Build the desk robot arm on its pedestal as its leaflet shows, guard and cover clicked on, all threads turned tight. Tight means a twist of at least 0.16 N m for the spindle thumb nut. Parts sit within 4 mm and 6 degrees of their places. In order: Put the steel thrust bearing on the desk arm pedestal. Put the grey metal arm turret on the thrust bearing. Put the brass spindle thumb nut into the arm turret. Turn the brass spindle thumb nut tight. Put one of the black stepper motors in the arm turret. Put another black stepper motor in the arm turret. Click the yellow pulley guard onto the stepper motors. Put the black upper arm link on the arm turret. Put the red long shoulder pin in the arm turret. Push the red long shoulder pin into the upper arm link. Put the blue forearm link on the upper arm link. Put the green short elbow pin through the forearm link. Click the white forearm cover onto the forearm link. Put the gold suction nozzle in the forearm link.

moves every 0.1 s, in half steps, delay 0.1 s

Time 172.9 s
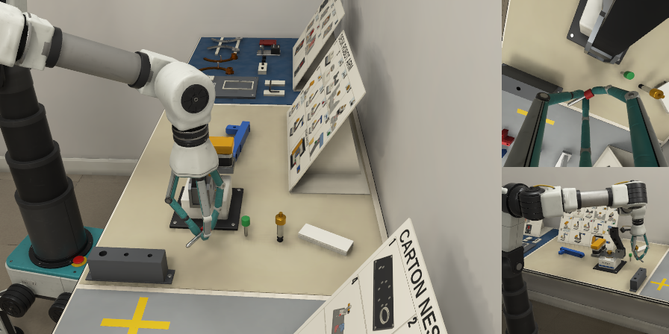C533 R470651427503600499600497496015t500491699i519511700m492506700e387538409

R425476513496412500500
R428476517497412501500
R433478524496412500500e449488476
R439480531496414500500e454488480
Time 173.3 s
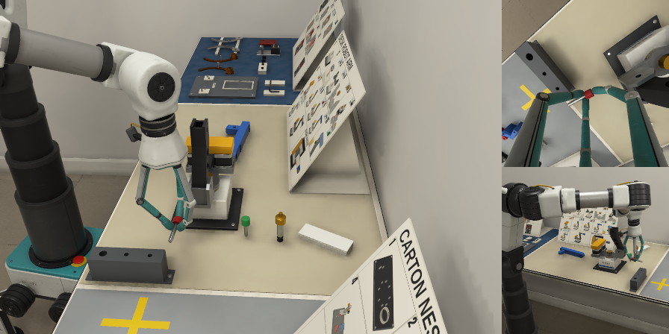C533 R459648429504600499592497540015t500491699i519511700m492506700e378537404

R446482539496414500500e465488486
R451482543496414500500e470492488
R457484548496412500500e480492491
R464486554495412502500
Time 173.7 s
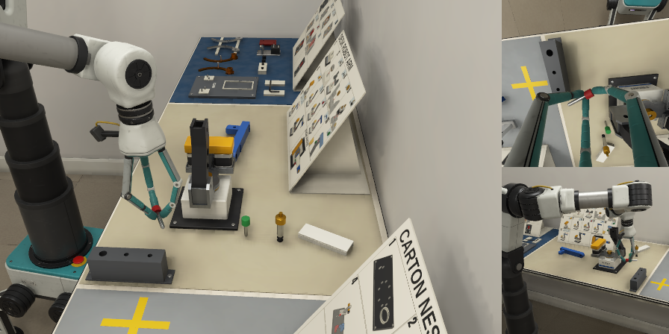C533 R450646435505600498560498580015t500491699i519511700m492506700e371535402

R472486560495414502500
R479488563495414502500
R490490564496414500500e513508506
R500490564494414499500e523512508
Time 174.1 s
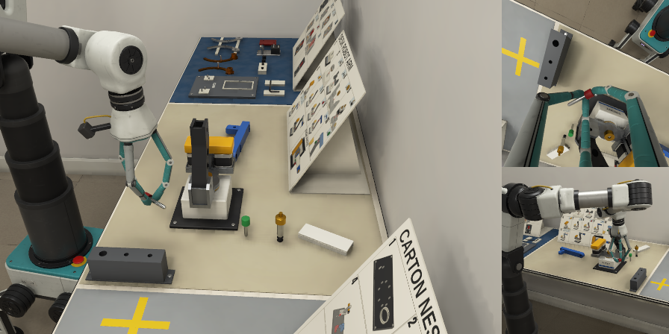C533 R446643446506600498507502600015t500491699i519511700m492506700e371534402

R516494556494416499500e530506512
R528494544494424499500
R534496527496448500500
R531496515
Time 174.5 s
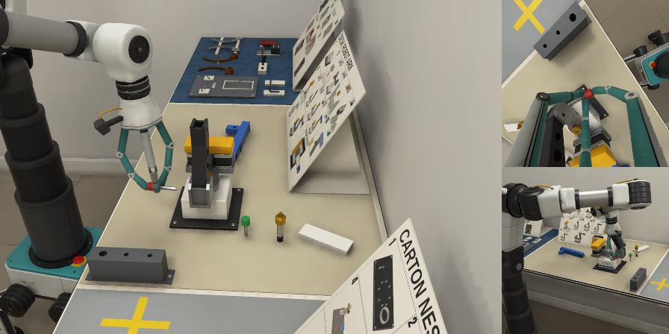C533 R450643454507600497463505593015t500491699i519511700m492506700e378534404

R520498505500492500500
R510498502
hold
hold
